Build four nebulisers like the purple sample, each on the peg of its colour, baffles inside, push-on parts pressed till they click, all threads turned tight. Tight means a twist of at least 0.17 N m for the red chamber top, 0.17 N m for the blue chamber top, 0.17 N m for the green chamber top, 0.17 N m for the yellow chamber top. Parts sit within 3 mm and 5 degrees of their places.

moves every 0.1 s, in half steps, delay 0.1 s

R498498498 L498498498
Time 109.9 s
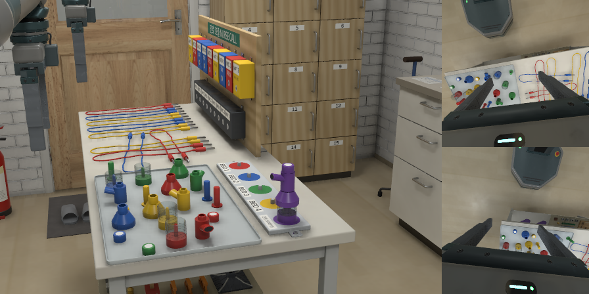C518 R417576496500600500477500597128e414522412 L412567599500600500477500597128e348512653

B503498500
B510493500
B520486500
B530480500
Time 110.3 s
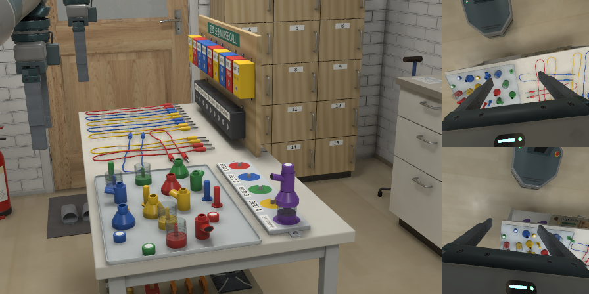C518 R419575495500600500477500597128e415522412 L414567598500600500477500597128e350512653

B539474499
B545469499
B549466499
B551465500
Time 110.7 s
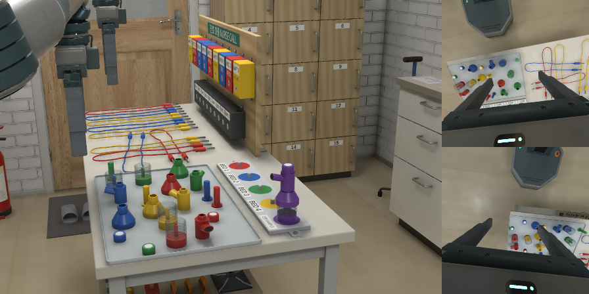C518 R440576487500600500477500597128e433522405 L435567590500600500477500597128e368513646

B552465500
R496498500 B550466500
B546469499
B541473499
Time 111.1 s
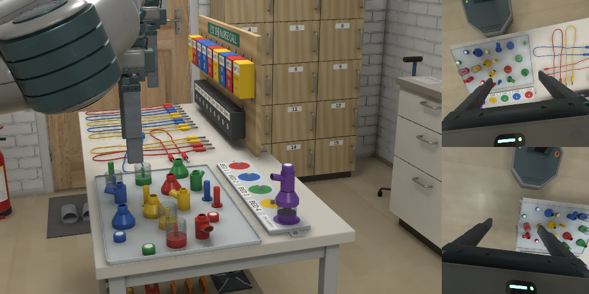C518 R464576478500600500477500597128e458522395 L460567580500600500477500597128e393512636

B534477499
B525483500
B514490500
hold
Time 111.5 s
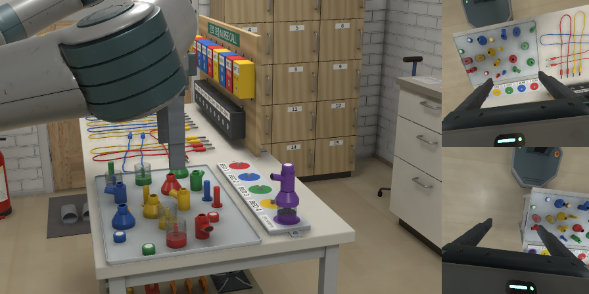C518 R479576471499600500477500597128e474522388 L475567574499600500477500597128e410512630

hold
hold
hold
hold
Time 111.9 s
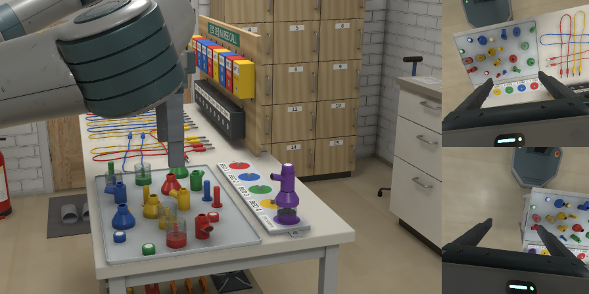C518 R479575472500600500477500597128e476522388 L474567575500600500477500597128e411512629

hold
hold
hold
hold
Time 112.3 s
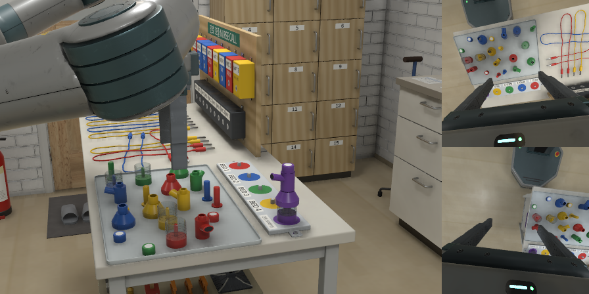C518 R479576471500600500477500597128e476522388 L475567574500600500477500597128e411512629

hold
hold
R499498488 L498506486
R497498476 L498514470
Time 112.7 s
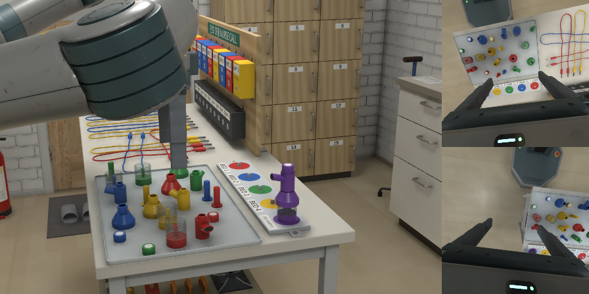C518 R479576472500600500477500597128e476522388 L475567574500600500477500597128e411512629

R496498452 L499530444
R495500430 L500544419
R495500412 L500558401
R496498402 L501562391500500500460e564512450
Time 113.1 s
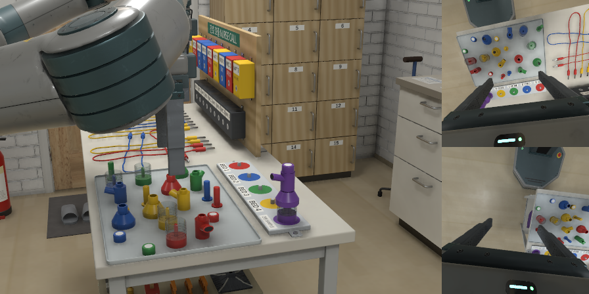C518 R479576463500600500477500597128e473523381 L475573564500600500477500597128e416513626

R495498398 L500564389500500500460e568514443
R493498398 L500564389500500500460e569514437
R493498398 L500564389498500498464e568520433
R494498402 L500564389
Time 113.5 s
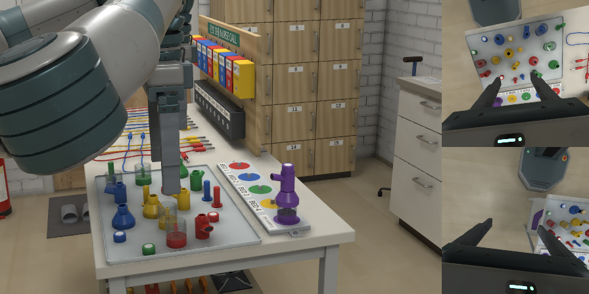C518 R478576445500600500477500597128e464527365 L476585544500600501477499597068e428516616

R494498406e439516431 L501564391
R493498414 L501564391
R496498434 L501564391
R497498456 L501564391
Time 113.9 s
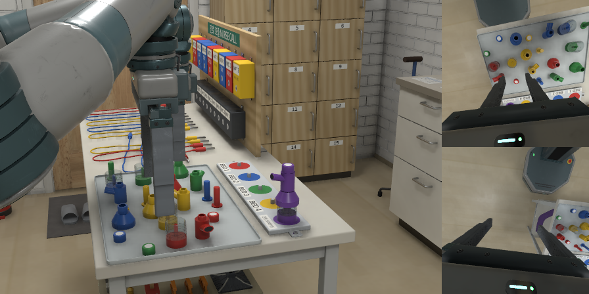C518 R478576428500600501477499597128e452530352 L476597524500600500477500597056e439520603

R498498480 L500564399500500500500
L499564411e546534418
L500562436
L499558460
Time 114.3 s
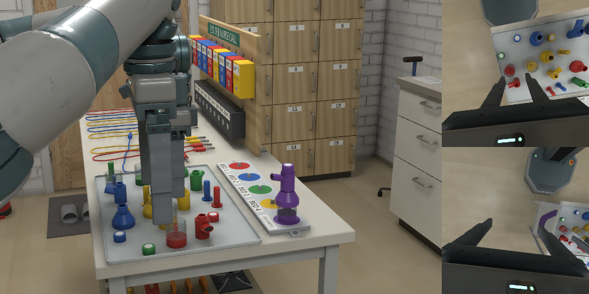C518 R478576424500600500477500597128e448532348 L477609507499600501477499597056e450526587

L498546482
L497532494
L498516498
hold
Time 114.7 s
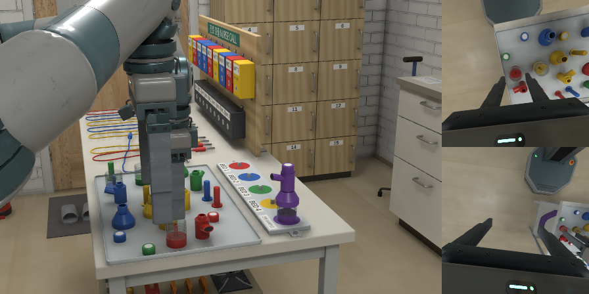C518 R478576424500600500477500597128e448532348 L477617503500600500477500597056e453531582

hold
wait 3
L496498502
R496496502 L497496504
hold
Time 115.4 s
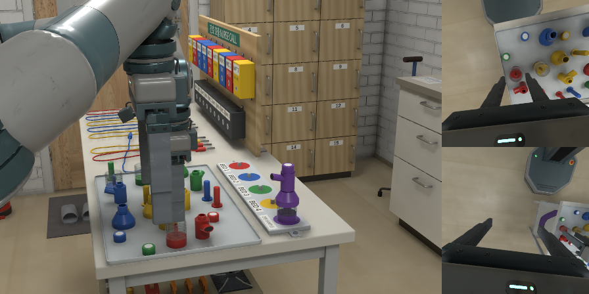C518 R478576424500600500477500597128e448532348 L477617503500600500477500597056e453532582

hold
R496496502 L496498502
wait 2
L498508500
L498522500
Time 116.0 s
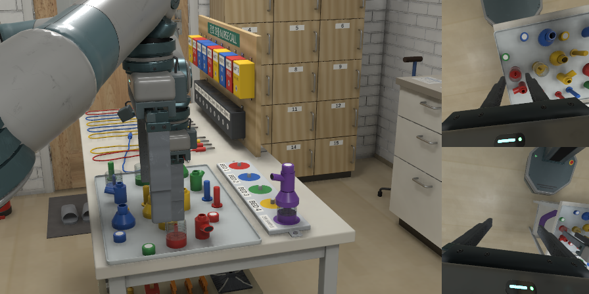C518 R477575424500600500477500597128e448532348 L476617503500600500477500597056e452532583

L496544500
L498556502
L498554502
L498540500498500498500
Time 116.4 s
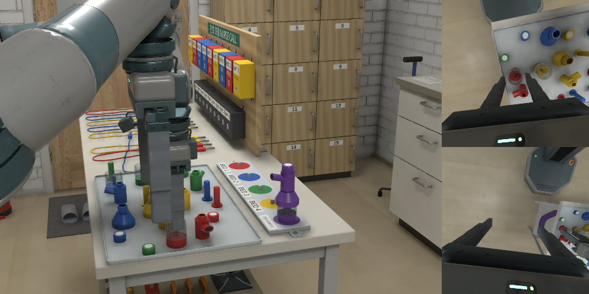C518 R477575424500600500477500597128e448532348 L476624503500600500477499597056e453536582

L496520500
L496508500
hold
hold
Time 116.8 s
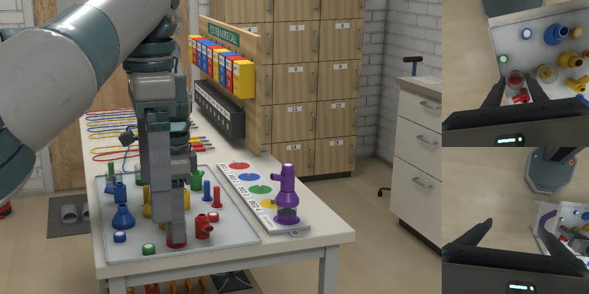C518 R477575424500600500477500597128e448532348 L476629503500600500477500597056e454540582

L498498502500500500460
L498498502500500500460
L498498502500500500460
L498498500500500500490
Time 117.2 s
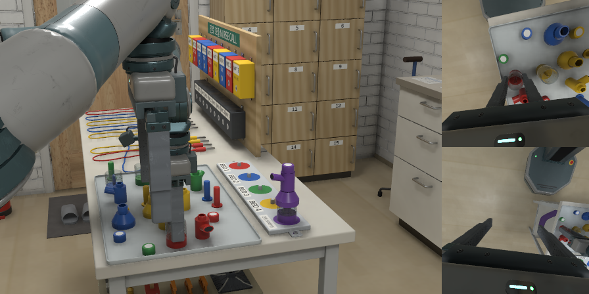C518 R477575424500600500477500597128e448532348 L476629503500600500477500597040e454540582

L498494500500500500490
L498484500500500500490
L498470502
L499446506e495464505
L500426514e490452513
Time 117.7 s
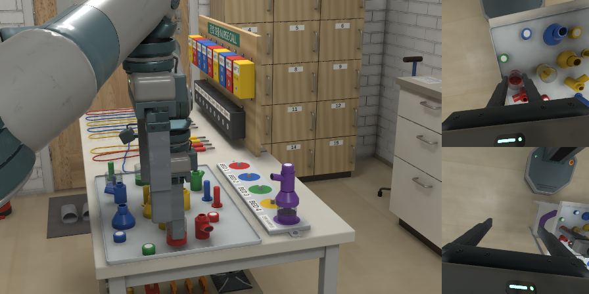C518 R477575424500600500477500597128e448532348 L476627503500600500477500597040e453538582

L508418535e481446528
L516426561e474460548
L527450589e466476567
L534472611
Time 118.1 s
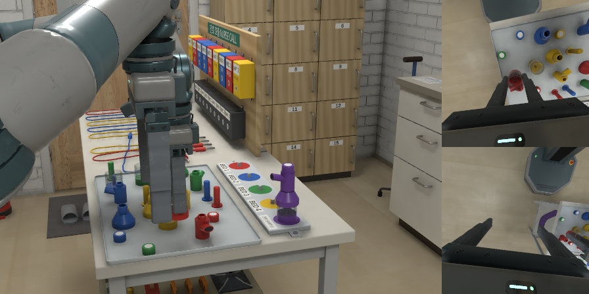C518 R477575424500600500477500597128e448532348 L478614508500600500477500597040e450529587

L537490622
L538498626
L538502626
L538502626
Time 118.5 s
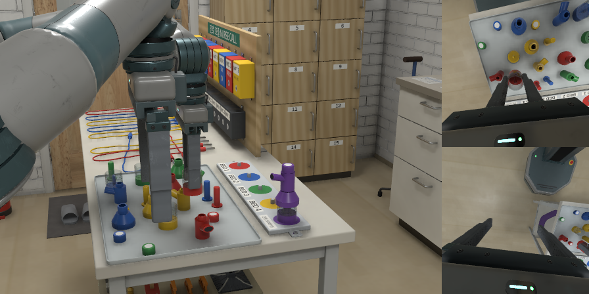C518 R477575424500600500477500597128e448532348 L485611528500600499477501597040e443529602

L538502628
L538500628e460510553
L538500628e461506547
L538502626
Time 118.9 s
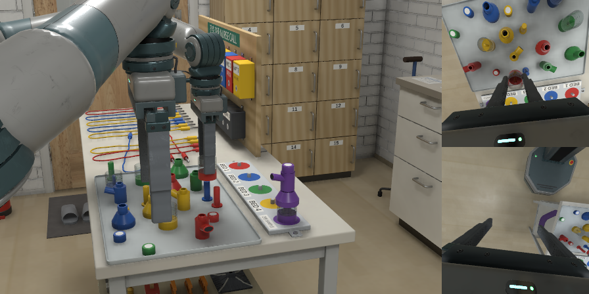C518 R477575424500600500477500597128e448532348 L492612551500600499477501597040e435532614

L540508626
L539514624
L538518626
L537518624
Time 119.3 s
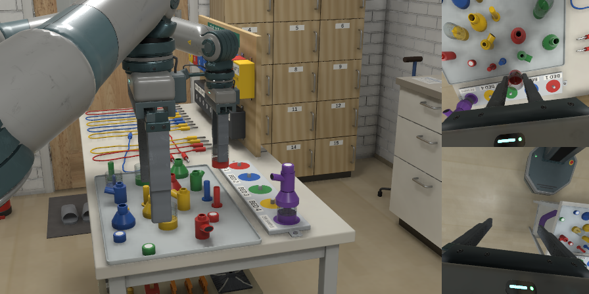C518 R477575424500600500477500597128e448532348 L500614576499600499477501597040e428535622

L537516624
L537516622e497518504
L534516613e504516498
L530514597
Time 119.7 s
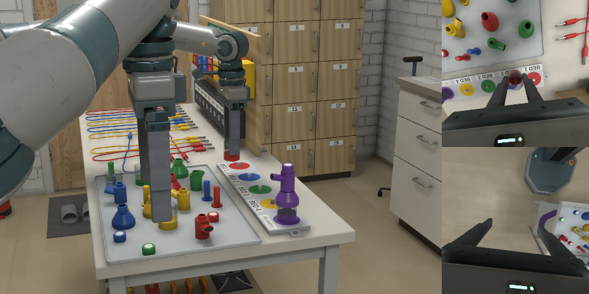C518 R477575424500600500477500597128e448532348 L507617596499600499477501597040e427538624

L520514566
L511514539
L504516518
L501516506
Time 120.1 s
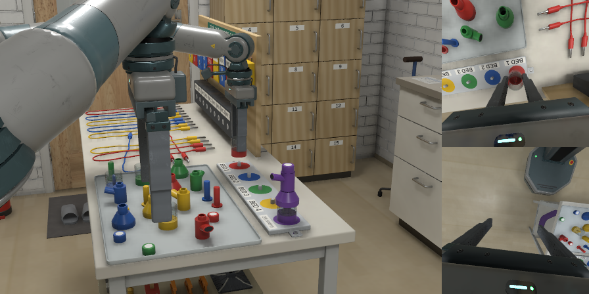C518 R477575424500600500477500597128e448532348 L511620609500600499477501597040e427541623

L498512500
hold
hold
hold
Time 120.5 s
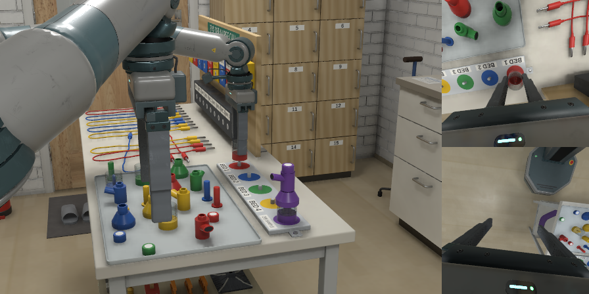C518 R477575424500600500477500597128e448532348 L511622610500600500477500597040e428542623

L498498500
hold
L498502500
L498506498
L498514498
L498518500
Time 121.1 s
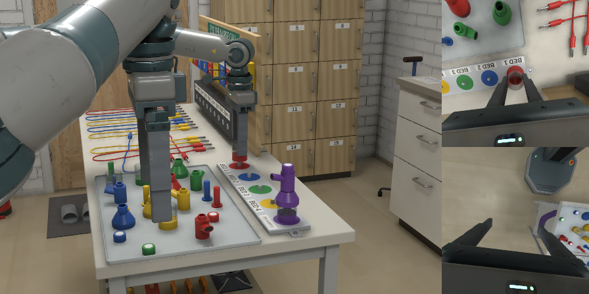C518 R477575424500600500477500597128e448532348 L511623610500600500477500597040e428542623

L498524500
L498530500
L498536500
L498538500
